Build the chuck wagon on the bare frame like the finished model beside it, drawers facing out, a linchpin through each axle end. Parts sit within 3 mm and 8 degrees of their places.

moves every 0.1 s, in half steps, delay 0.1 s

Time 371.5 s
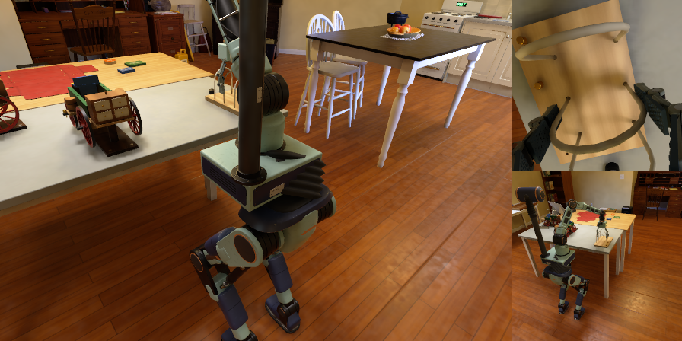C532 R477605580503600496426499432103e469502502

hold
hold
hold
R500476500
R499448498e501486483
R492424491
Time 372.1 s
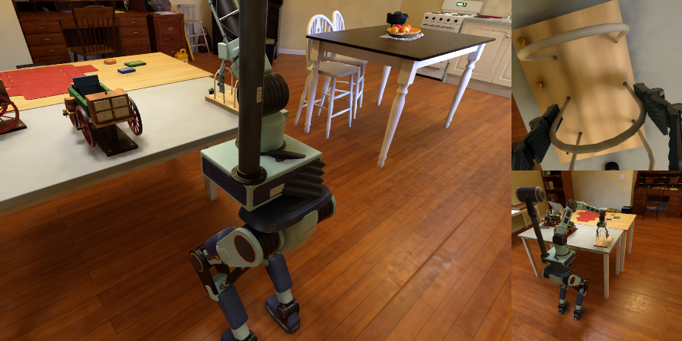C532 R477603580503600496426499432102e469501501

R479414485
R463412473500502500500
R446426460
R431440451
R427452448500500500500
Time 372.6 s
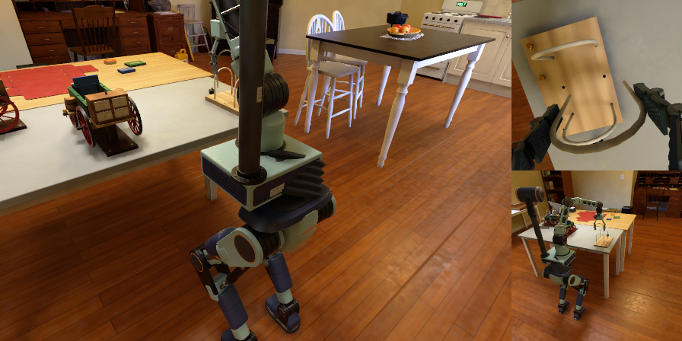C532 R469581574502600497426500433102e471494490

R421460447e490484452
R418466445
R417474443
R417478443
R416482441499502503500
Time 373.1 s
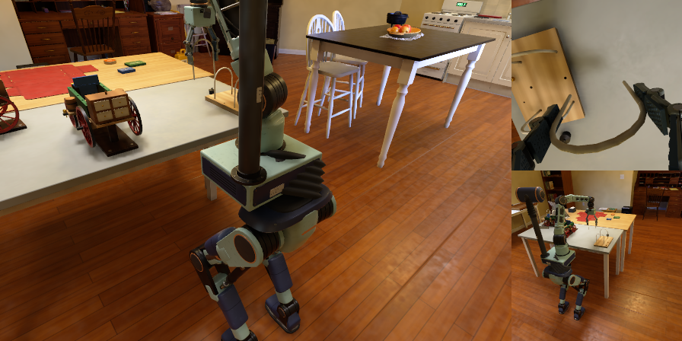C532 R448571559503600498426501433102e469489477

R416486441
R413488440e483500468
R413490440500500500500
R414492442
R414492442501500502500
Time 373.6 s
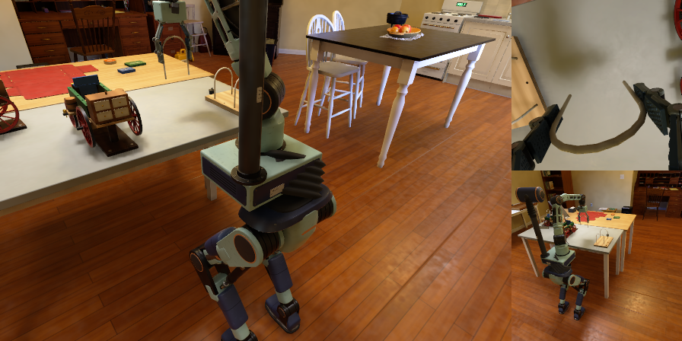C532 R424567543502600498425501434102e466488468

R414496442
R416496441
R416498441499502503500
R412498439e463520480
R414500442
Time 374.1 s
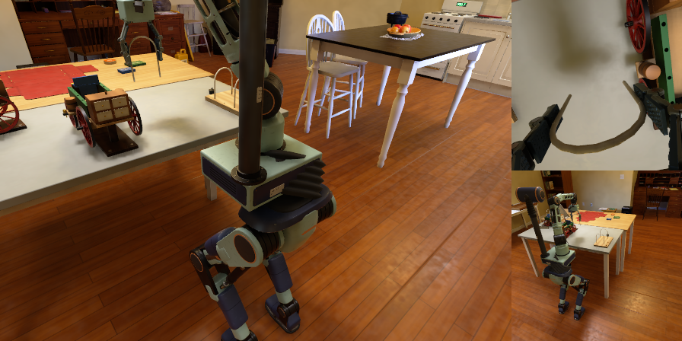C532 R401565526502600499424500434102e460490463

R413502440
R416502441501500502500
R417502443
R421506447
R431510455
